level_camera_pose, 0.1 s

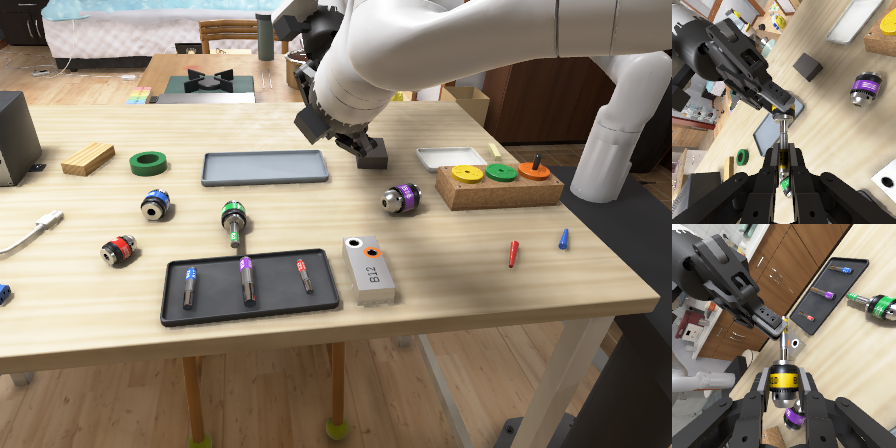R 15 244 661, 17 59 -79, -66 66 36, 29. L -1 237 580, -16 59 79, 66 66 -36, 9. Camera 413, 3 56 83, 100 -5 0
R504561415517559421434566536029 L500559395484559579566566464009

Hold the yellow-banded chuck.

R504561414517559421434566535000 L502559398485559580566566464000
